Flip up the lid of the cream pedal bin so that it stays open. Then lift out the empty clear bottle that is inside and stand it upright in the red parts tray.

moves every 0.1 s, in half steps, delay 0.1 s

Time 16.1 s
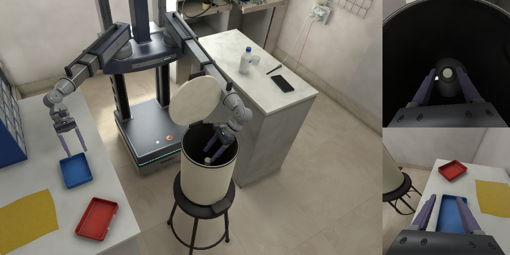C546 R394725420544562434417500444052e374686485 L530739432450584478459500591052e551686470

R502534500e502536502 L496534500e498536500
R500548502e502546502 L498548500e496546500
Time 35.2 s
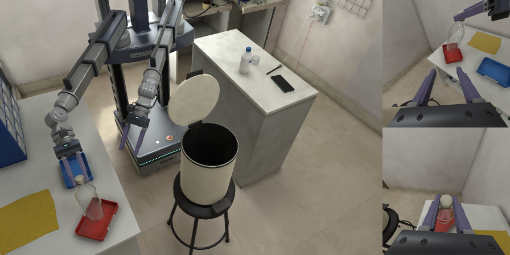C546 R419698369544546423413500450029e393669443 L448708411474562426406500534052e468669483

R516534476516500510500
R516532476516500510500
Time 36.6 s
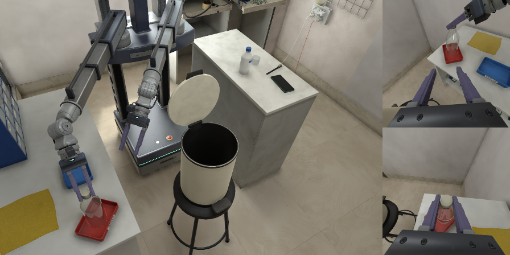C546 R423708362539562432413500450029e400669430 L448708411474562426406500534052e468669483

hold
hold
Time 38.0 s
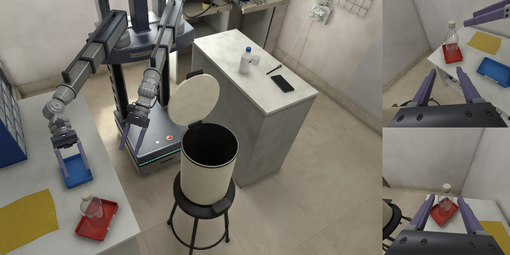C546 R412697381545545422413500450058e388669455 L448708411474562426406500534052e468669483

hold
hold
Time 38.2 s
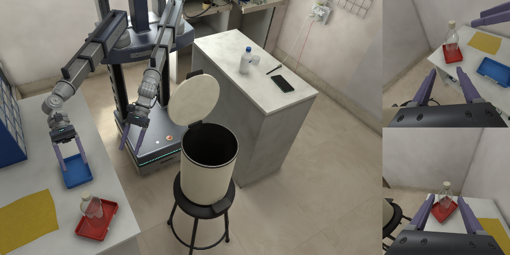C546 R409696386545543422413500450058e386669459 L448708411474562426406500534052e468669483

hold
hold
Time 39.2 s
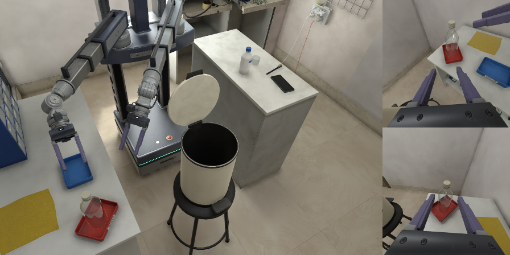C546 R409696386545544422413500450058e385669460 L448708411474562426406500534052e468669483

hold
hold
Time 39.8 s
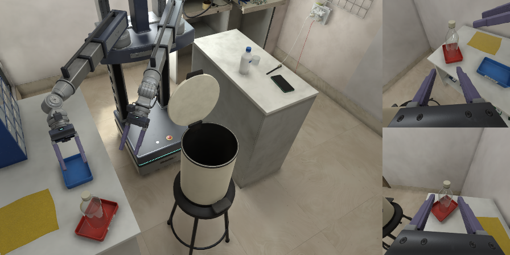C546 R409697386545544422413500450058e385669460 L448708411474562426406500534052e468669483

done
